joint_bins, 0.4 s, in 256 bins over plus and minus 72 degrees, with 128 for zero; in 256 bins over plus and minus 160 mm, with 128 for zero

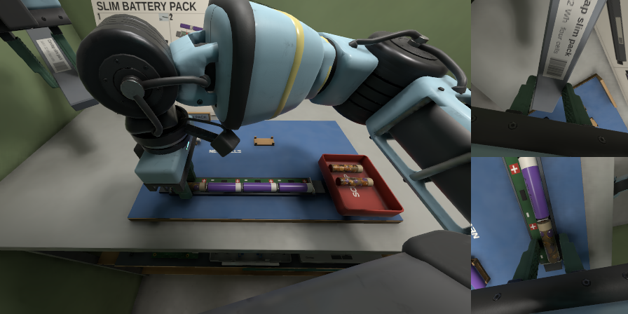R joints 137 8 -82 103 -79 97 20, 416 38 39, 1 0 -100, -97 23 -1, 30. L joints 149 28 -85 62 102 -112 -114, 616 230 179, 0 -1 -100, 48 -88 1, 39. Torso joints 246. Base. Head -13 49. Camera 238 -17 302, 64 -14 -75, -22 -98 0

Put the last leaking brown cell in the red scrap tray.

128 128 128 128 128 128 128 21 128 128 128 128 128 128 128 60 128 128 128 128 128 128
